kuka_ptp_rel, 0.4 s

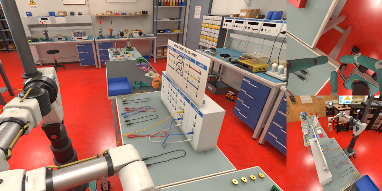R joints 86 100 -91 111 106 -71 -172, 405 -531 946, 16 32 -93, -99 5 -15, 28, tips 0 -20 199, 18 10 199, -18 10 199. Torso joints 393. Base. Camera 306 -885 1619, 24 85 -48, 96 -28 -1

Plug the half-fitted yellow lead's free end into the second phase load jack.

PTP_REL {A1 -0.08, A2 -0.79, A3 -0.09, A4 -0.72, A5 -0.02, A6 -0.05, A7 0.10}
GRIP(28.2)
SET_base({forward -85.3, left 6.2, turn_left -0.11})
